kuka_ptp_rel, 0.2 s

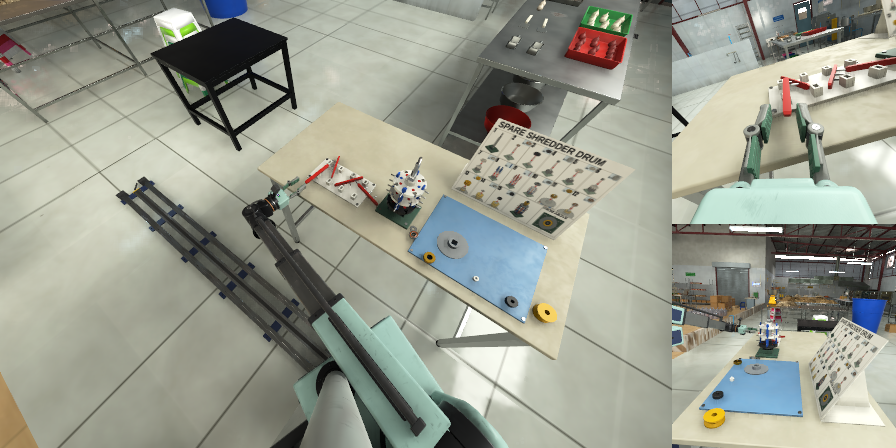R joints -97 72 181 181 -91 -83 -60, 181 828 40, 97 23 -2, 22 -95 -21, 32. Torso joints 668. Base. Camera -10 226 783, 26 42 -87, 85 -53 0

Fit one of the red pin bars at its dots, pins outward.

PTP_REL {A1 0.24, A2 -0.42, A3 1.6, A4 1.6, A5 -0.12, A6 0.22, A7 0.42}
